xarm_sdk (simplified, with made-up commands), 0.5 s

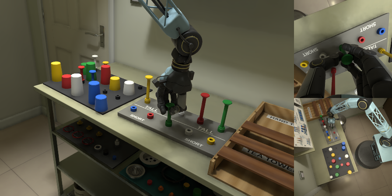R 657 -450 97, 7 15 -99, 27 95 16, 10, tips 0 -10 172, 30 5 174, 0 24 180, -30 4 174. Camera -3 -940 540, 65 61 -44, 70 -71 6
arm.set_servo_cartesian([657.4, -450.2, 96.6, 170.6, 1.7, 163.8])
arm.set_gripper_position(58)
arm.move_thumb(0.0, -9.5, 172.2)
arm.move_index(30.3, 4.8, 174.3)
arm.move_middle(0.0, 24.2, 180.3)
arm.move_ring(-30.3, 4.1, 174.3)

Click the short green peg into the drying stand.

arm.set_servo_cartesian([657.7, -449.3, 95.6, 170.6, 1.7, 163.9])
arm.set_gripper_position(171)
arm.move_thumb(0.0, -26.6, 175.5)
arm.move_index(30.3, 21.5, 177.9)
arm.move_middle(0.0, 26.6, 178.6)
arm.move_ring(-30.3, 21.3, 177.6)
